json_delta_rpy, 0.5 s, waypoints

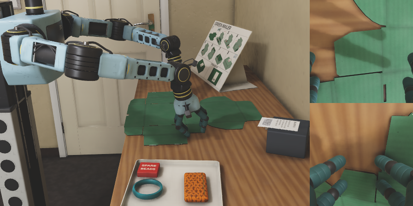R 604 -190 24, 24 19 -95, -97 -1 -25, 35, tips 19 -27 131, 19 24 130, -19 27 131, -19 -27 131. L 588 170 30, 25 -19 -95, -4 -98 18, 112, tips 19 66 131, 19 -66 131, -19 -66 131, -19 66 131. Base. Camera 530 -1318 534, -4 94 -34, 100 3 -5

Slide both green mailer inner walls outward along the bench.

{"right": {"position": {"x": -67.3, "y": -1.3, "z": -1.3}, "rotation": {"roll": 0.2, "pitch": 0.4, "yaw": 0.1}, "grip": 0.39, "thumb": {"thumb_x": 0.0, "thumb_y": 0.1, "thumb_z": 0.3}, "index": {"index_x": 0.0, "index_y": 8.4, "index_z": 2.0}, "middle": {"middle_x": 0.0, "middle_y": 0.3, "middle_z": 0.2}, "ring": {"ring_x": 0.0, "ring_y": -0.3, "ring_z": 0.2}}, "left": {"position": {"x": -66.7, "y": -1.2, "z": -0.1}, "rotation": {"roll": -0.1, "pitch": 0.5, "yaw": -0.1}, "middle": {"middle_x": 0.0, "middle_y": 0.1, "middle_z": 0.0}}, "base": {"forward": 0.2, "left": -0.1, "turn_left": 0.0}}
